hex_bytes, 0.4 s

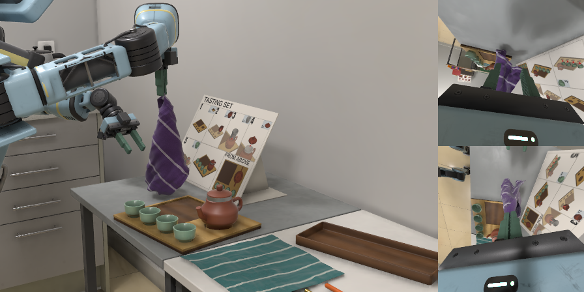R -164 268 1734, 1 100 0, 49 0 87, 2. L -263 464 1849, 54 61 -58, 73 0 69, 42. Base. Camera 579, 0 24 97, 100 0 0

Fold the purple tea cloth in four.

8017FB81B7FD802203F808008008008008008009EF800800800
